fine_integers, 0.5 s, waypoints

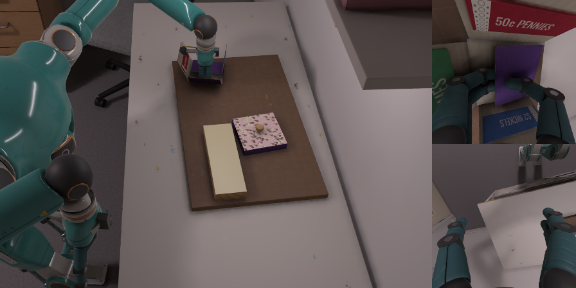R 335 -351 265, 0 0 -100, 0 100 0, 126, tips 0 -75 146, 12 74 147, -12 74 147. L 464 490 25, 0 27 -96, -2 96 27, 3, tips 0 11 125, 12 -10 134, -12 -10 134. Base. Camera 584 -793 1106, -4 66 -75, 99 10 4
33533,-35076,26504,1,31413,4,12610,0,-7488,14559,1152,7362,14674,-1152,7362,14674,46392,49035,2495,-345,31042,4307,328,0,1061,12506,1152,-986,13362,-1152,-968,13402,0,0,0

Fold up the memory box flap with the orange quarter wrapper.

33562,-35062,26509,4,31414,-1,12610,0,-7487,14559,1151,7360,14675,-1151,7360,14675,46388,48996,2177,-356,31097,4083,0,0,448,12498,1151,113,12634,-1151,122,12688,-7,13,1
